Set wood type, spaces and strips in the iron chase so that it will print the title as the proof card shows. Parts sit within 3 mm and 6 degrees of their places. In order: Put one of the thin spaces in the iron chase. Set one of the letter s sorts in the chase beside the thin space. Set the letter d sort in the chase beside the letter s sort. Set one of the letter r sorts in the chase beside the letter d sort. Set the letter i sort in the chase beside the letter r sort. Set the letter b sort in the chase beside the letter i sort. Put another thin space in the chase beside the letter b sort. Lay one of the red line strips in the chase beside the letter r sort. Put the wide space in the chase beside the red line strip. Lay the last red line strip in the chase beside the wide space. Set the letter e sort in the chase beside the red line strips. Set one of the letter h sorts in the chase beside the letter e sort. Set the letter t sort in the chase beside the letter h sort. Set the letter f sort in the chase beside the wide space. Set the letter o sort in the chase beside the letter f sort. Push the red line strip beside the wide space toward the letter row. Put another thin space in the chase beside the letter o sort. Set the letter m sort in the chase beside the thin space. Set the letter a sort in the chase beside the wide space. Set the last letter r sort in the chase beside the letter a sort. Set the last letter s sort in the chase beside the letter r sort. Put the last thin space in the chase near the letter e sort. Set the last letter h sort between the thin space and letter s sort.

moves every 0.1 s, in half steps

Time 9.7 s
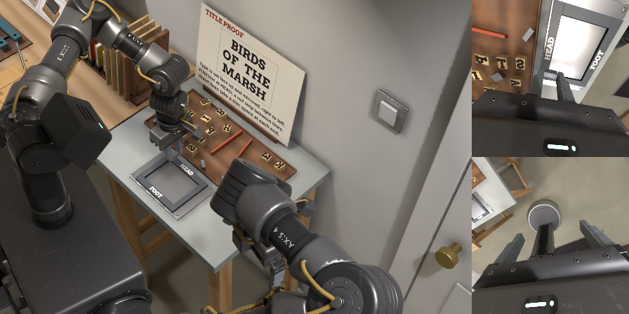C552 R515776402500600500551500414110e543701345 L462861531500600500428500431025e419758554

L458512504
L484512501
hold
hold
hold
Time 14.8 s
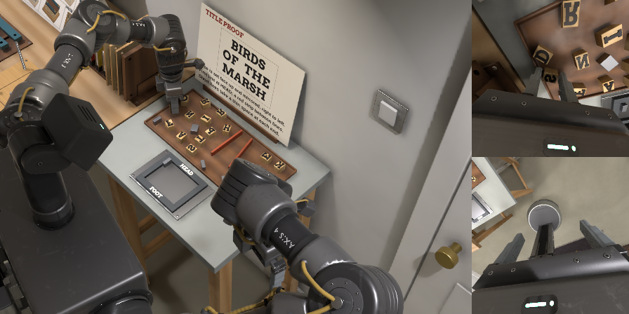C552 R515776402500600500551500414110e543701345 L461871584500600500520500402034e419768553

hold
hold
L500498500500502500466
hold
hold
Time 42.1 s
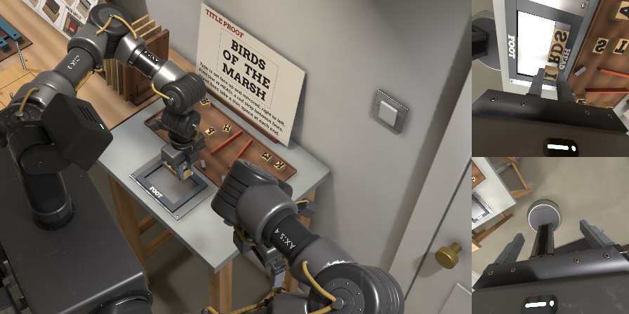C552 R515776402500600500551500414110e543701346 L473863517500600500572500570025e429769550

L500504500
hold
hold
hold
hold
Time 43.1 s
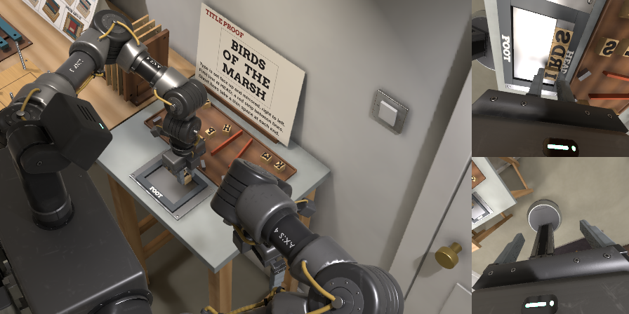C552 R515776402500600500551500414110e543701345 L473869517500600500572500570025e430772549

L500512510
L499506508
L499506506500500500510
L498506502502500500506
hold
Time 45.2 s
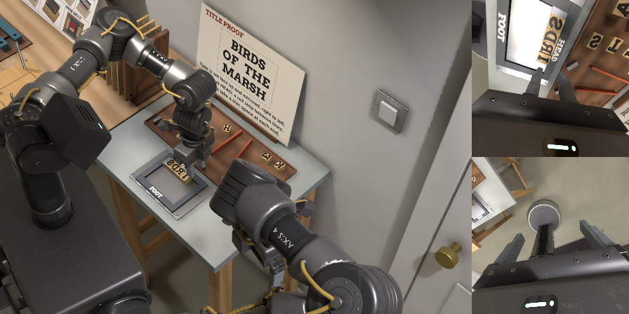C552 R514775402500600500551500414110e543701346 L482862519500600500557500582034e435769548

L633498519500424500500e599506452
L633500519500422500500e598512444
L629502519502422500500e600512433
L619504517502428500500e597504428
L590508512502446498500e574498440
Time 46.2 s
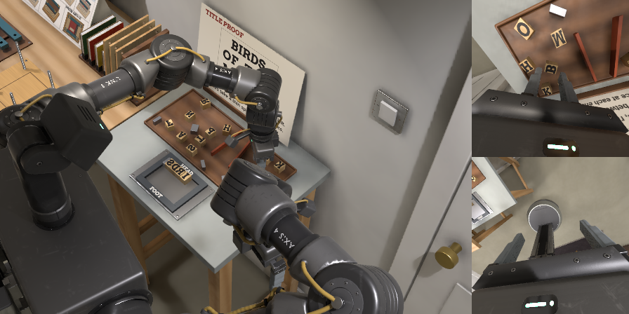C552 R515776402500600500551500414110e543701345 L522864525500600500480500598034e466771527

hold
hold
L498510500
L496520503
L496530503
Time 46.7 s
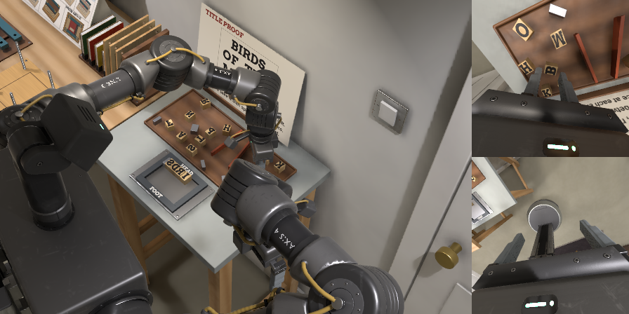C552 R515776402500600500551500414110e543701345 L522866525500600500480500598034e466772527

L500534500
L500528498
L500516498
L500504500
L500502500
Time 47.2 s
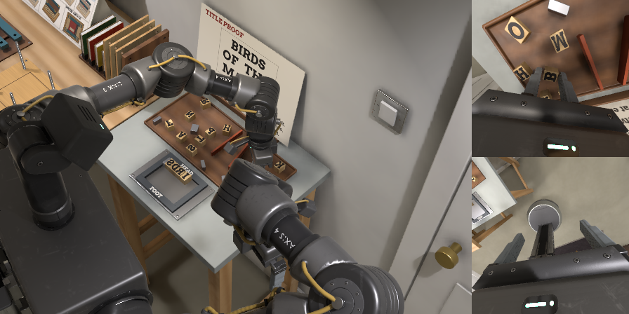C552 R515776402500600500551500414110e543701345 L522871525500600500480500598034e467776526

hold
L500500500500500500466
hold
hold
hold
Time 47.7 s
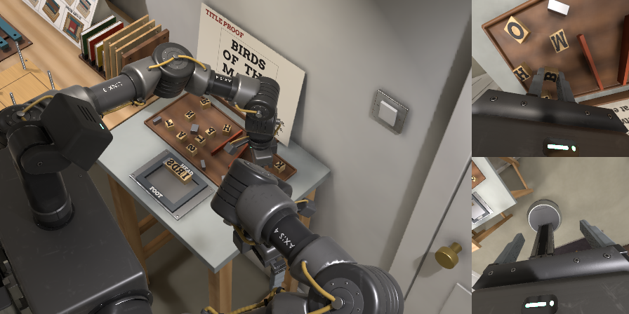C552 R515776402500600500551500414110e543701345 L522871525500600500480500598025e467776526

hold
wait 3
L500496500
L500490500
L500474500
L498460498500502500500
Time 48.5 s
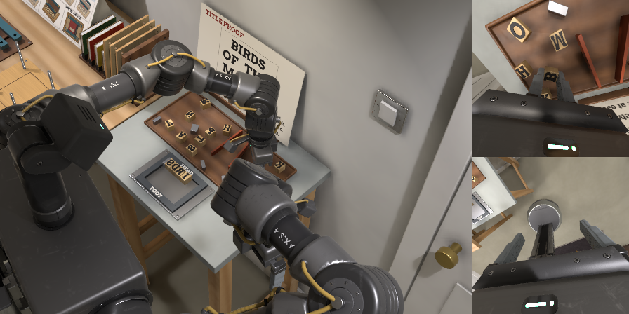C552 R515776402500600500551500414110e543701345 L522868525500600500481500598025e466775526

L485454497500510500500
L466458490498522502500
L430472482498544502500e446468550
L396486474500564500500
L370496469500578500500
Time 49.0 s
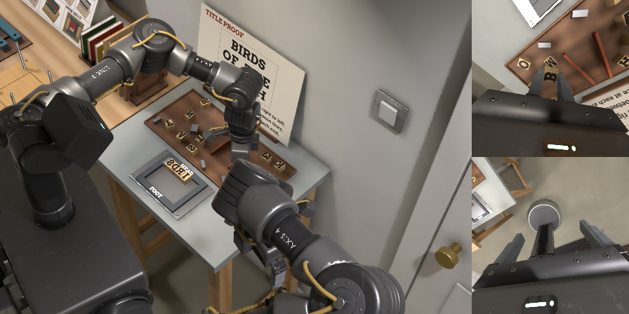C552 R515776402500600500551500414110e543701346 L506861521501600501514499599025e456767536

L364498466498584500500
L366500465498584502500
L376504467498578502500e426492538
L408510474498558502500e449496523
L442512484498536502500
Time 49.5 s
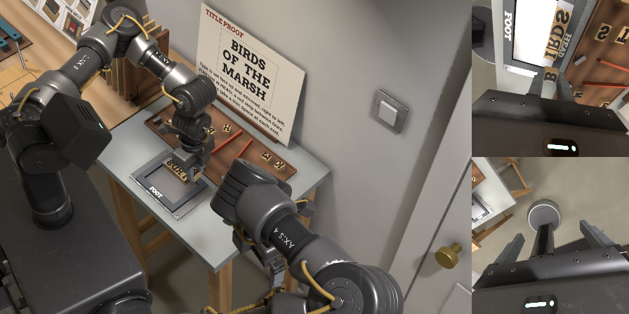C552 R515776402500600500551500414110e543701345 L478862514500600500568500573025e437765548

L474512492500518502500
hold
L500504500
hold
hold
hold
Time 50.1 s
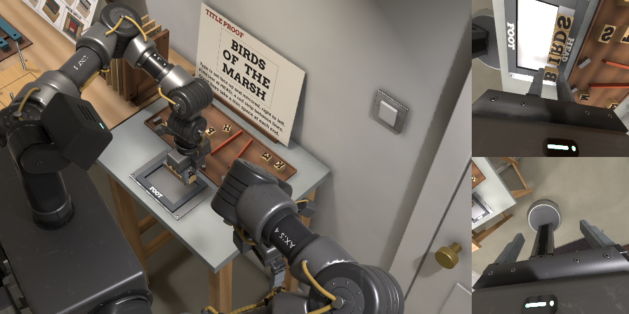C552 R515776402500600500551500414110e543701346 L476863513500600500572500569025e435766548

L500510500
L498522500
L498532500
L498532502500498498500
L501524506
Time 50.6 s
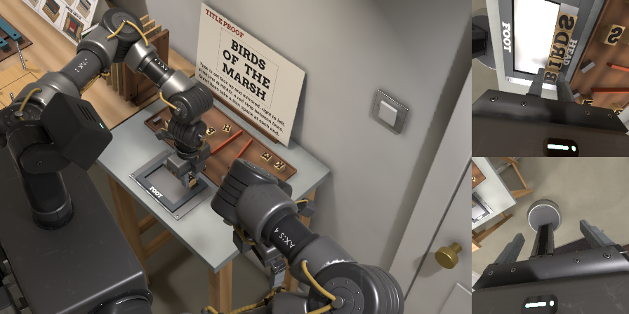C552 R515776402500600500551500414110e543701346 L476868514500600500572500570025e435770548

L499514508
L499506508
L499502504500500500510
L500500502500500500506
hold
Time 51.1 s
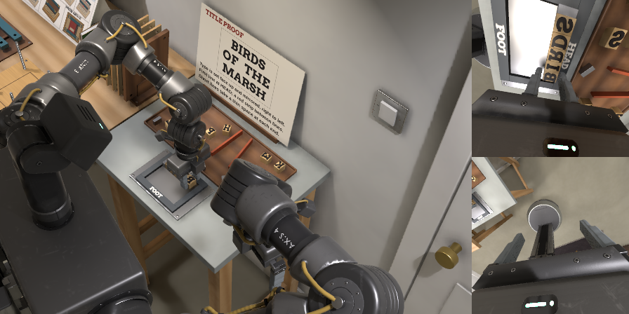C552 R515776402500600500551500414110e543701346 L476870515500600500572500570033e434771548

hold
hold
hold
L500496498
L499492496
L500476498
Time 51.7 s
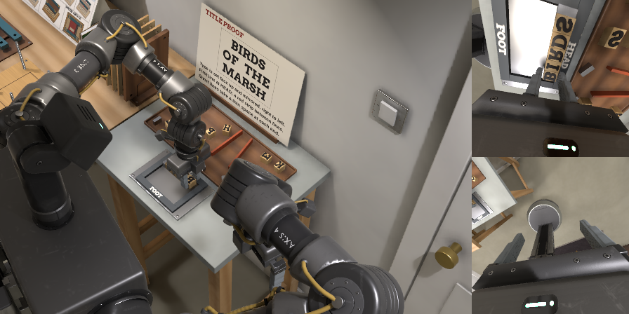C552 R515776402500600500551500414110e543701346 L476870515500600500572500570031e434771548

L502462502500496500500
L508458511500480500500
L514468524500458500503
L524482540500428500500e496488503
L530492554500406502500e502496500
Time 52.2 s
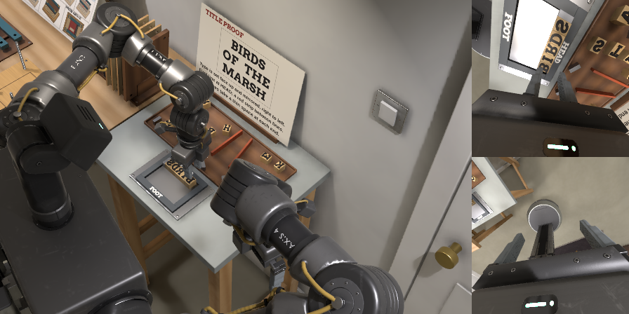C552 R515776402500600500551500414110e543701346 L478862518501600500557500582031e433766549

L535500559500396502500e500500500
L534502555500402500500e506508497
L526508540500426500500e504510497
L514512524500454500500e504510497
L506512511500480498500
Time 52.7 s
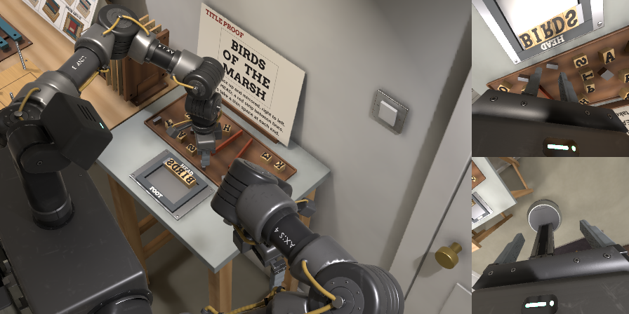C552 R515776402500600500551500414110e543701346 L485863530499600499483500598034e434768548

hold
hold
L500500500502500500500
hold
hold
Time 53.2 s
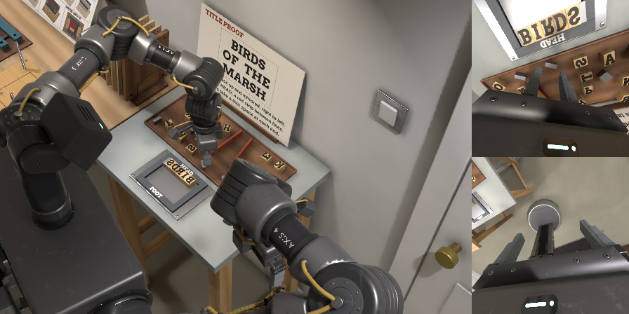C552 R515776402500600500551500414110e543701345 L486864531500600500479500598034e434768548

hold
L498510500
L498518500
L498530500
L500534500
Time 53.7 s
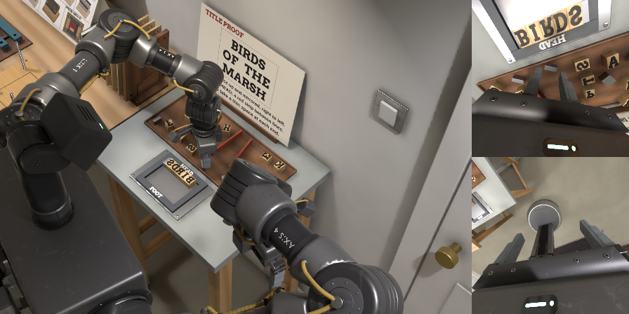C552 R515776402500600500551500414110e543701345 L486868531500600500479500598034e434770548

L500530500
L500518500
L502506500500500500500
L500500498
hold
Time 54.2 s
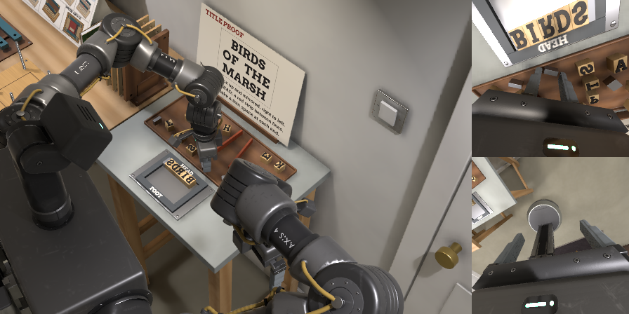C552 R515776402500600500551500414110e543701345 L486871531500600500480500598034e435773547

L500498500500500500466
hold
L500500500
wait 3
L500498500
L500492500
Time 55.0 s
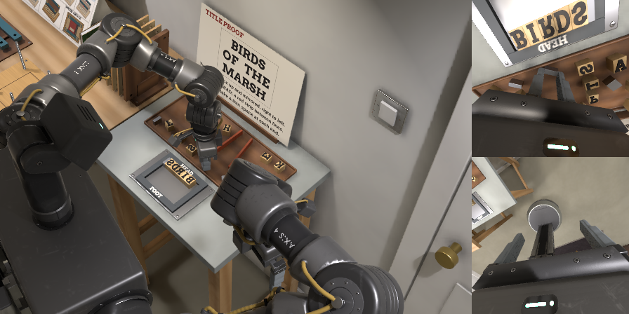C552 R515776402500600500551500414110e543701345 L486871531500600500480500598025e435773547

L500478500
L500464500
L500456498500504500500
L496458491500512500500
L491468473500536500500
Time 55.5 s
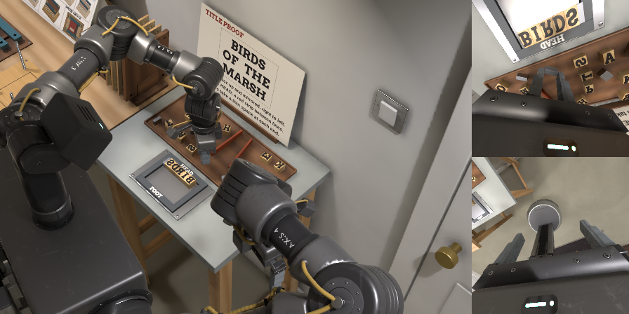C552 R515776402500600500551500414110e543701345 L485862530500600500485500599026e434768549

L488482453500562500500e510482498
L483492438500584502500e517484495
L482496432500592502500e521492492
L480500433498592500500e519494493
L482504436498586500500e519500493
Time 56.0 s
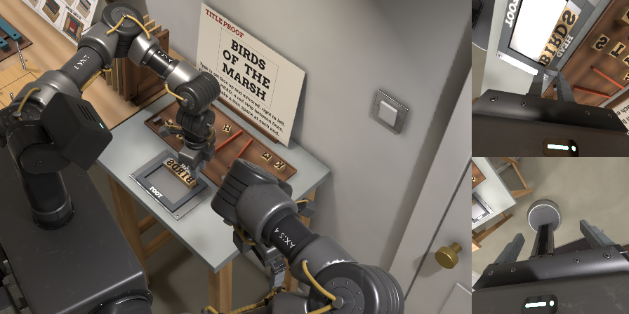C552 R515776402500600500551500414110e543701346 L481861515500600500554500584025e437765548

L486508456500560500500e517502493
L491512473500536500500e511510494
L496510491
L500506498
hold
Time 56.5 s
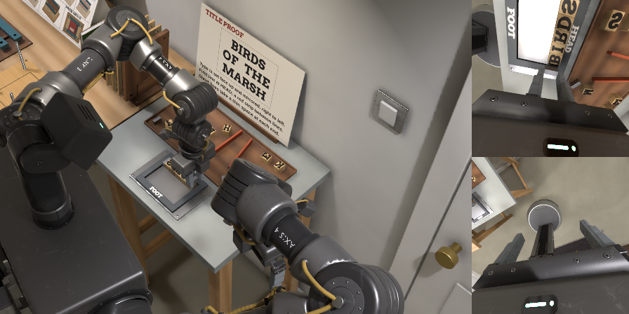C552 R515776402500600500551500414110e543701346 L480863510500600500572500570025e439767546

L500500500
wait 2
L500504500
L500508500
L500512500
L500512500
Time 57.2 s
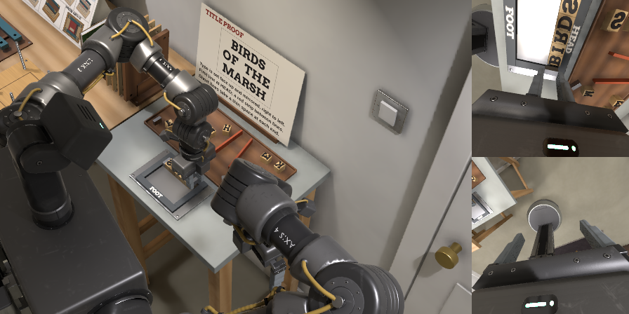C552 R515776402500600500551500414110e543701346 L479865510500600500572500570025e439768546

L500512500
L500512500
L498510502
L495506505
L495504505
